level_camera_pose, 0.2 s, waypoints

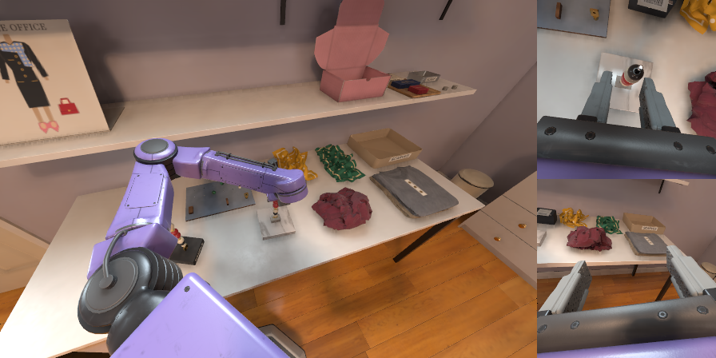R 530 384 -117, 3 12 99, 92 -38 2, 94. L 28 508 426, -14 83 54, 97 0 25, 36. Head 34 45. Camera 1543, 0 71 71, 100 0 0
R633596221503512599592462502094 L507627356486583554597500525036 E500500

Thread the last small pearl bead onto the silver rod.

R632596221503512599592462502094 L499626354485583553596500527036
